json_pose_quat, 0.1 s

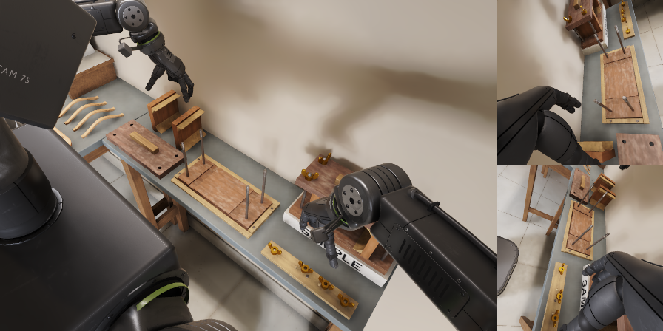R 371 -190 239, -12 -24 -96, 39 88 -26, 61, tips 13 -11 103, 13 89 104, 5 37 62, -8 34 56, -18 33 50. L 455 331 264, -15 19 -97, -61 75 25, 81, tips 13 11 103, 20 -89 104, 5 -90 105, -8 -33 56, -18 -33 50. Base. Camera 60 -282 761, 52 43 -74, 67 -74 3
{"right": {"position": [0.371, -0.190, 0.239], "rotation": [0.032, -0.208, -0.969, 0.130], "gripper": 0.061, "thumb": [0.013, -0.011, 0.103], "index": [0.013, 0.089, 0.104], "middle": [0.005, 0.037, 0.062], "ring": [-0.008, 0.034, 0.056], "little": [-0.018, 0.033, 0.050]}, "left": {"position": [0.455, 0.331, 0.264], "rotation": [0.039, 0.331, -0.935, -0.118], "gripper": 0.081, "thumb": [0.013, 0.011, 0.103], "index": [0.020, -0.089, 0.104], "middle": [0.005, -0.090, 0.105], "ring": [-0.008, -0.033, 0.056], "little": [-0.018, -0.033, 0.050]}, "base": [0.000, 0.000, 0.000]}

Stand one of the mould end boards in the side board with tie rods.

{"right": {"position": [0.370, -0.184, 0.241], "rotation": [0.031, -0.208, -0.969, 0.133], "thumb": [0.013, -0.010, 0.103], "ring": [-0.008, 0.033, 0.056]}, "left": {"position": [0.455, 0.338, 0.262], "rotation": [0.040, 0.331, -0.936, -0.114], "thumb": [0.013, 0.010, 0.103]}, "base": [0.000, 0.038, -0.009]}
